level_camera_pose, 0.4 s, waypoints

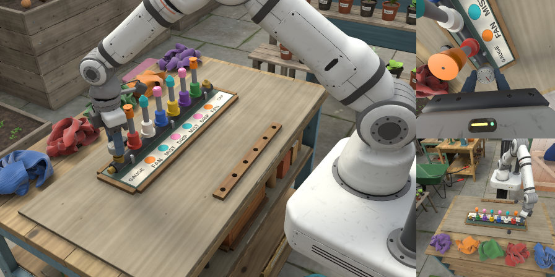R -259 650 837, 0 100 0, 52 0 -86, 40. Base. Camera 752, -2 61 80, 100 4 0
R435663459500600500552500414040 B500500500

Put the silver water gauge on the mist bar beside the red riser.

R435663459500600500544500410055
